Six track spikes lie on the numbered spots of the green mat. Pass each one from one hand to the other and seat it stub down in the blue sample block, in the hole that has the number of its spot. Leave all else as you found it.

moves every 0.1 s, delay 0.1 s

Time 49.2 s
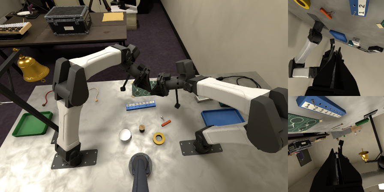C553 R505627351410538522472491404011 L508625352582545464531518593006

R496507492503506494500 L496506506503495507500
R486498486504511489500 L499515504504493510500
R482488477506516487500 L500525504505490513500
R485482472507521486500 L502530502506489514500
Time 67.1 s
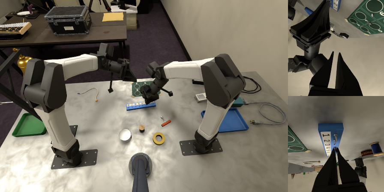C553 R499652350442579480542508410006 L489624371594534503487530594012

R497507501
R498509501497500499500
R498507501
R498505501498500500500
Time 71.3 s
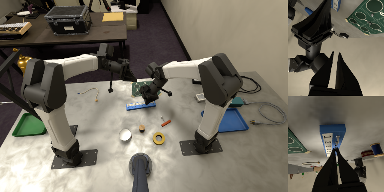C553 R498654350442578477544507410006 L489624371594534503487530594012

hold
R501504498499500499500
R501502498
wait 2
R502506498
R502508498498500498500
R502509497
R502508498
R502506498
R502504499499500499500
R501504498
hold
R502504499
hold
R501503498
R501498500501500500500
R501493502502500502500
R500492501
hold
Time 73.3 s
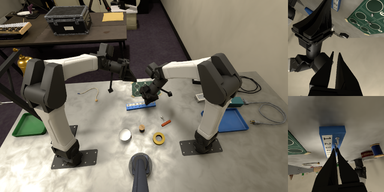C553 R498653350442578478544508411006 L489624371594534503487530594012

R500494500
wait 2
R501500500500500500500
R502504500499500499500
R502507499498500498500
R502509498
R503509499498500498500
hold
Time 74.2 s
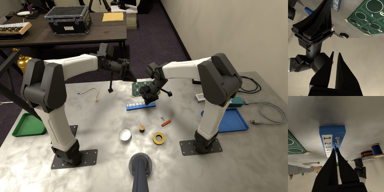C553 R498654350442579478544507411006 L489624371594534503487530594012

R501504499499500499500
R500502499
R501501500
hold
R501502500500500500500
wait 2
R500501500500500500510
R500500500
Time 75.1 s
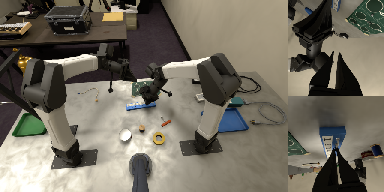C553 R498654350442579478544507411016 L489624371594534503487530594012

hold
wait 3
R498491501503500502500 L503495495503502499500
R497482503505501503500 L505496493504502500500
R501473512506508501500 L505497493505503500500
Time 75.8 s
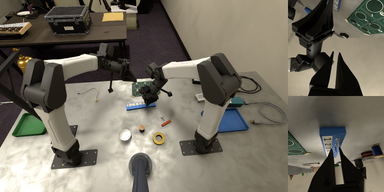C553 R498653350442578478544508411016 L489624370594534502487529595012

R507472521504515497496 L505497492506503499500
R513481527500522491500 L505496492507503499500
R519492531497527487500 L505496491507503499500
R522499532495530485500 L506495491507504498500
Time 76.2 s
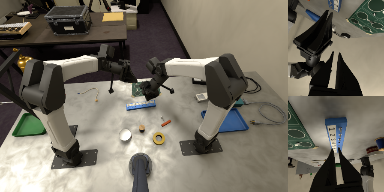C553 R501646357444583491527508404012 L491624368594533501490525596012

R522503531494531485500 L507495491506504498500
R521504528494532485500 L507494491506505498500
R519504526494533485500 L508494490506505497500
R516504525495534486500 L507494490506505497500
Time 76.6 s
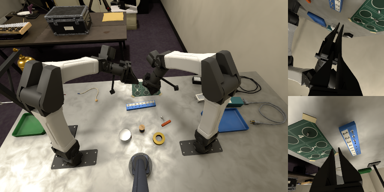C553 R510647368462592505483499401012 L493624365595532499495518598012

R513505526496534487500 L507495489506505497500
R512507525497534488500 L508494490506505497500
R511510523498533488500 L508494490505505497500
R510513518498528489500 L507494490505504497500
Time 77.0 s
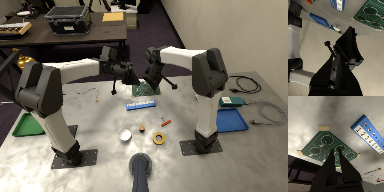C553 R514648376479597513448500414012 L495623363595530497499514599012

R509516513498522491500 L506494490504504498500
R506518506497514493500 L505494491504504498500
R504517501496507495500 L505494492
R502514499496502497500 L504494493503503498500
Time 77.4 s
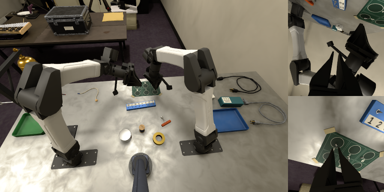C553 R516654379493599513429504430012 L497623361596529495502510599012

R501510498 L503494493
hold
L502495495
hold
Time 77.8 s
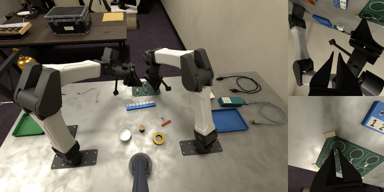C553 R516656379493599512429504430012 L497623361596529494503509600012

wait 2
R501509498498501499500
R501512497497502498500
R502515496496502498500
R503514497
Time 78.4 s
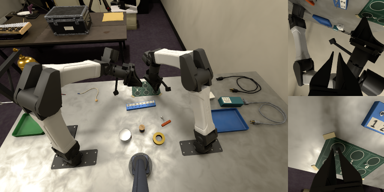C553 R516658378495599510428503430012 L497623361596529494503509600012

hold
hold
R501505499
R500504499
R500503499
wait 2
R500502500500500500495
R500501501
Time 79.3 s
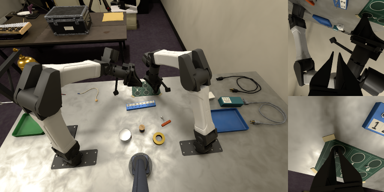C553 R516659378495599509428503430004 L497623361596529494503509600012

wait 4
R499491503502500501500 L502502496498500500500
R497481503505499503500 L502509495495498502500
R496468495507495507500 L503513494492497504500
R496458482508489510500 L504514493491496504500
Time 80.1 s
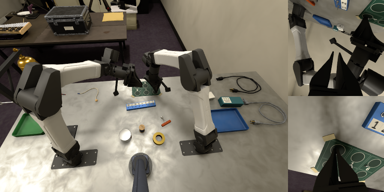C553 R516655378492599512430503429004 L498624360595530495501514599012

R498454464507483512500 L505516491489496505500
R500457452507479512500 L504518490488495505500
R500468448506476514500 L505512489491495504500
R499481452504475516500 L504506489495495502500
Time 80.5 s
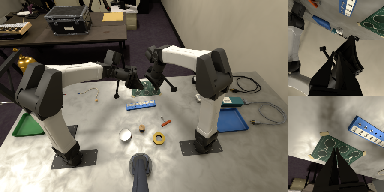C553 R515639363473595517448501415004 L499628357594534496495525597012

R497492464503476519500 L504497492503498499500
R494498477503478521500 L502489497510500497500
R489499490504480523500 L503484500514501495500
R486499498504481524500 L503484500515501495500
